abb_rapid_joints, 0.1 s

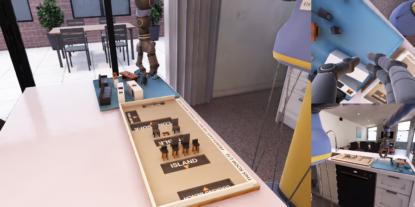R joints 112 57 -127 105 -68 9 11, 708 -441 120, -2 5 -100, -57 82 5, 13, tips 0 -19 176, 15 17 178, -15 17 178. Torso joints 846. Base. Camera 992 678 515, -25 -86 -45, -96 29 -3
MoveAbsJ [111.5,56.8,-127.3,105.4,-67.8,8.7,11.1], vmax, fine, tool0;
g_MoveTo 13.3;
Set_thumb [0.0,-18.8,176.3];
Set_index [15.2,17.0,177.7];
Set_middle [-15.2,17.1,177.9];
Set_torso [845.6];
Set_base [0.0,0.0,0.0];

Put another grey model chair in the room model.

MoveAbsJ [112.9,59.6,-129.2,103.0,-68.8,9.2,2.1], vmax, fine, tool0;
Set_index [15.2,17.1,177.7];
Set_middle [-15.2,17.2,177.9];
Set_base [0.0,-0.1,0.0];
